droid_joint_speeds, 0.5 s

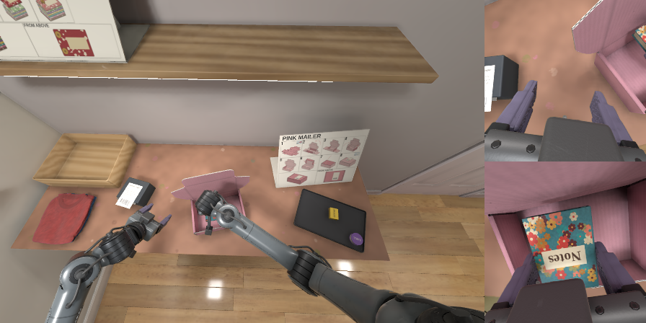R joints 13 -5 -41 86 -1 -92 47, 442 54 108, 16 3 -99, -8 -100 -4, 77. L joints -7 42 -8 116 -48 -40 34, 467 263 175, 58 -25 -77, -66 -71 -26, 76. Torso joints 742. Base. Camera 224 -18 878, 47 -13 -87, -27 -96 0

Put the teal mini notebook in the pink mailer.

[0.13, -0.10, -0.04, -0.66, -0.21, 0.39, 0.20, 0.21, 0.00, 0.00, 0.00, 0.00, 0.00, 0.00, 0.00, 0.19, 0.000, 0.000, 0.000, 0.000]
